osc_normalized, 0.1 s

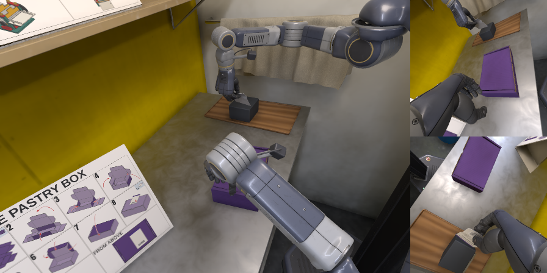R 459 -361 207, -31 -59 -74, 36 65 -67, 0, tips 16 40 123, 24 51 125, 6 50 122, -10 43 56, -22 42 51. L 489 73 164, 0 0 -100, -28 96 0, 31, tips 15 -24 124, 21 -70 126, 4 -70 126, -12 -70 122, -27 -73 109. Base. Camera 459 470 640, 15 -78 -61, -99 -9 -12

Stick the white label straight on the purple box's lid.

[-0.010, 0.060, 0.003, -0.019, 0.006, 0.117, 0.99, 0.000, 0.000, 0.000, 0.000, 0.000, 0.000, 0.000, 0.000, 0.000, 0.000, 0.000, 0.000, 0.000, 0.000, 0.000, 0.000, 0.000, 0.000, 0.000, 0.000, 0.000, 0.35, 0.000, 0.000, 0.000, 0.000, 0.000, 0.000, 0.000, 0.000, 0.000, 0.000, 0.000, 0.000, 0.000, 0.000, 0.000, 0.000, 0.000, 0.000]
